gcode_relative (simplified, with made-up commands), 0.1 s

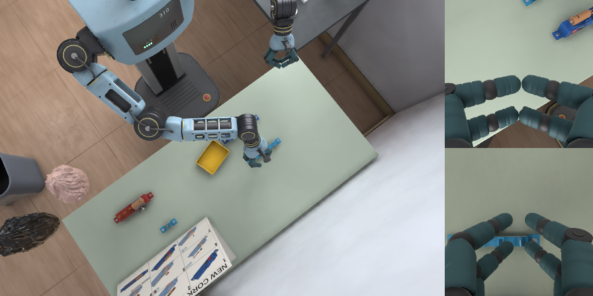R 622 36 75, 47 -2 -88, -3 -100 0, 12, tips 19 -14 131, 19 14 131, -19 14 131, -19 -14 131. L 405 310 130, 54 -34 -76, -53 -85 1, 0, tips 19 10 107, 19 -6 106, -19 -8 106, -19 8 106. Base. Camera 625 -145 1221, -11 8 -99, 62 78 0

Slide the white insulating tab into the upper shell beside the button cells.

T1 G91 G1 X-0.1 Y-0.3 Z-2.5
T2 G91 G1 X0.0 Y0.0 Z0.0 A0.0 B0.0 C0.0 S2.6
T2 M100 (thumb) 0.0 -2.9 -2.4
T2 M100 (index) 0.0 4.0 -3.5
T2 M100 (middle) 0.0 3.8 -3.0
T2 M100 (ring) 0.0 -3.8 -3.0
